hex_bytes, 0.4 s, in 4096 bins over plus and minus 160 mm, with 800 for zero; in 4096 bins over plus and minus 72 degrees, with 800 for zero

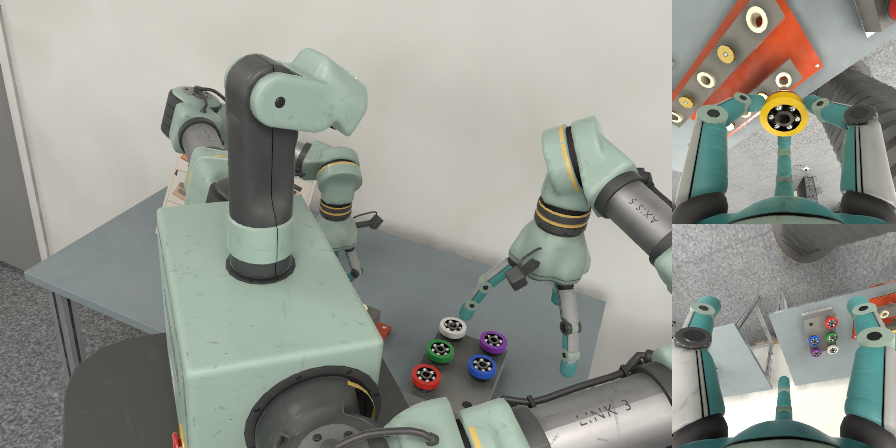R 287 526 650, 0 100 0, -31 0 95, 142, tips 0 -82 147, 71 41 147, -71 41 147. L 37 754 1039, 0 100 0, 81 0 -59, 50, tips 0 33 146, 28 -16 146, -29 -16 146. Base. Camera 971, 3 52 86, 100 -6 0

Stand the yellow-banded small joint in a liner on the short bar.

8008008008008008000008008008008008008008008008008017ED9B0800800800C0E800800800800800800800800800800800800
